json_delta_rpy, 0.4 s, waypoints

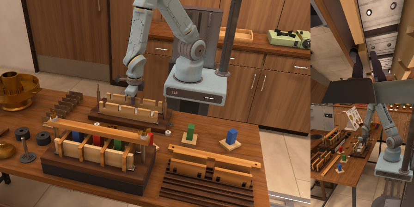R 378 -207 70, 0 0 -100, 100 0 0, 18. Base. Camera 1417 124 704, -84 -19 -51, -24 97 5

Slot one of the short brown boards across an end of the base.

{"arm": {"position": {"x": 4.4, "y": 6.2, "z": 55.0}, "rotation": {"roll": 0.0, "pitch": 0.0, "yaw": -3.4}}, "base": {"forward": 0.0, "left": 0.1, "turn_left": 0.0}}
